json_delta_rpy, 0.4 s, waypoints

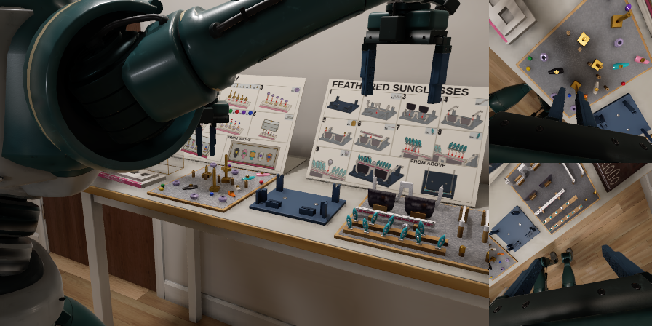R 489 -257 297, 0 0 -100, 0 -100 0, 110. L 417 211 109, 0 0 -100, 88 -47 0, 20. Base. Camera -120 -647 376, 58 76 -28, 79 -61 1

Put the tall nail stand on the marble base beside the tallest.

{"right": {"position": {"x": -0.1, "y": 0.2, "z": 0.1}}, "left": {"position": {"x": 9.6, "y": -20.8, "z": -24.6}, "rotation": {"roll": -0.1, "pitch": -0.3, "yaw": 0.8}}, "base": {"forward": 0.0, "left": 0.1, "turn_left": 0.0}}
